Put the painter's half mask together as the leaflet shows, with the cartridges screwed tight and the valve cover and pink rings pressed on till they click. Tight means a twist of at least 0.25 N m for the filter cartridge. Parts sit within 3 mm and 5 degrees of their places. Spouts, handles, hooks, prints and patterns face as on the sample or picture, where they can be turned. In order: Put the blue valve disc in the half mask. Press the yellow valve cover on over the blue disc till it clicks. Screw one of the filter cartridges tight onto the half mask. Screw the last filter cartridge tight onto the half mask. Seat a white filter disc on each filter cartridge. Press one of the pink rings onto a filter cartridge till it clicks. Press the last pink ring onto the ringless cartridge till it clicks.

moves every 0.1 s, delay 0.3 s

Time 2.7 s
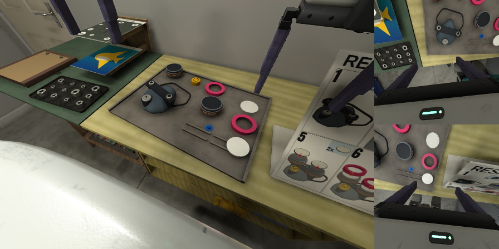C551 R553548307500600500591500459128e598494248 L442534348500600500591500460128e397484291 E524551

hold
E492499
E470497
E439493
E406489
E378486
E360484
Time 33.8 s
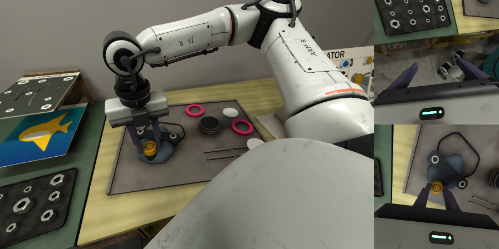C543 R470587318499600501593501536042e541512342 L403583223519589542595472517128e405566136 E456543

hold
R500498500
hold
hold
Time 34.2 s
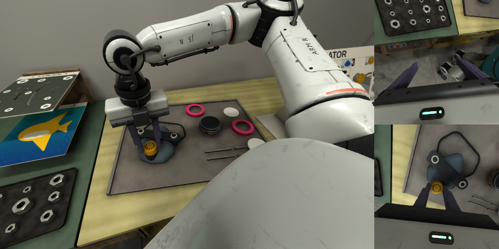C543 R471587317500600500593500536041e542511341 L403583222519589541595472517128e406566135 E456543

R500500500500500500540 L500500500500500500460
R500501500500500500540 L500500500500500500460
R500500500500500500540 L500501500500500500460
R500500500500500500540 L501501501
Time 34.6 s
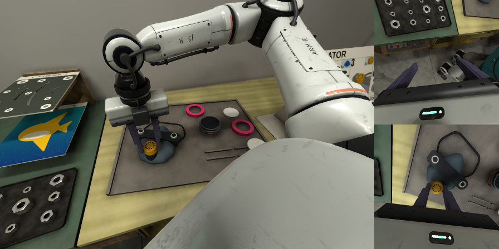C543 R471587317500600500593501536041e542511341 L403583222519589541595472517128e406566135 E456543

R500500500500500500527 L504500507502503500500
R500499500 L508499516504506500460
R500494501 L514499529508509500460
R499489504 L520498539511511500460
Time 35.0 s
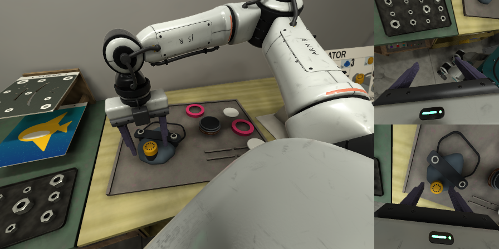C543 R471587317500600499593501536081e542511341 L403583223519589541595472517109e406566135 E456543

R496489512500498500500 L522497541511511500460
R493491520500497500500 L521497538511511501471
R492494526500497500500 L520498538511510501500e486502519
R489496533500496500500 L523497542512510501500e486531533
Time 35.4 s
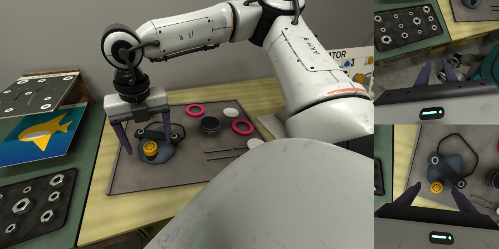C543 R470583318500600499593501537102e542510341 L411583236526584549596471499018e400558137 E456543

R486498541501495500500 L527495547513510501500
R485500545501494500500 L530495548513510501500
R485502546500494500500e486505500 L532494549513510502500
R484503547500495500500e482505499 L532494548513509502500
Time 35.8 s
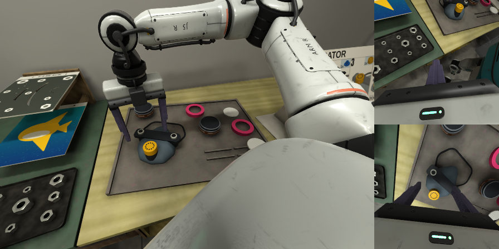C543 R467581329500600499591501541102e541511341 L419582251532577556595474482000e395561145 E456543

R484504547501495500500e479507499 L532494547512508502500
R484506547501494500500e476509498 L533494547511507502500
R484507546501494501500 L534494546511507502500
R485509543501495500500 L534494545510506502500
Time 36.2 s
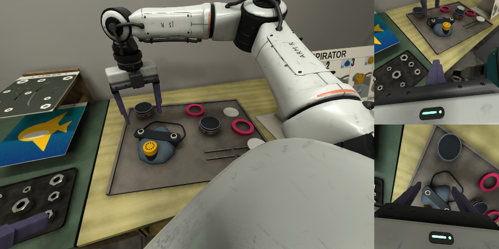C543 R460581349500600498587501549102e535513341 L433579272539566564591481463000e392575167 E456543

R487510538502495500500 L534493544509504502500
R491511527 L535493544508503502500
R495510515501498501500 L536493543507503501500
R497506507 L535492540506502501500
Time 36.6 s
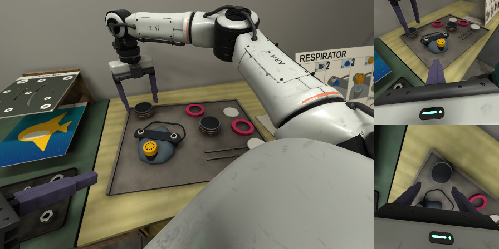C543 R453584371500600498582501557102e519520339 L450576295545557569586492450000e396583196 E456543

R498503502501500500500 L532493536504501501500
R499501500 L524495527
L514497517501500499500
L506499508
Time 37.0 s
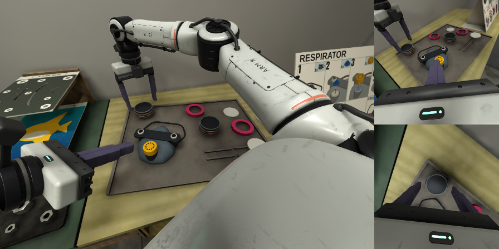C543 R451588377500600499581501559102e515523338 L466573312547551572584499446000e403583216 E456543

L501500503
hold
hold
hold
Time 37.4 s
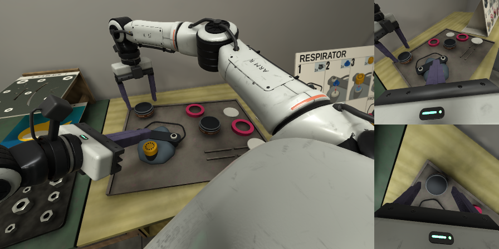C543 R451588377500600500581500559102e515523338 L472572319547550572584500445000e406583221 E456543

hold
R500505500
R500511501
R500516501
R500518500
R500515500
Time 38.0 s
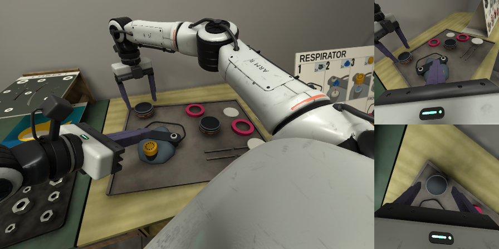C543 R451589377500600500581500559102e515523338 L472572319547550572584500445000e406583221 E456543

R501510500
hold
R500501500
hold
